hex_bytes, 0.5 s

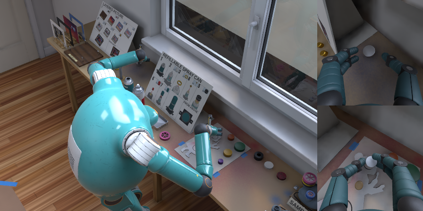R 281 1504 1432, 39 68 63, 92 -21 -34, 18, tips 0 -18 145, 12 12 145, -12 20 147. L -141 1494 2073, -6 67 74, 99 14 -4, 54, tips 0 36 146, 12 -35 147, -12 -35 147. Base. Camera 1562, -1 68 74, 100 1 0

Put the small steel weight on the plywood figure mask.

7697E38E6800800800FA6800800800800800800800800800800800800800800800922800800800800800800800800800800800800
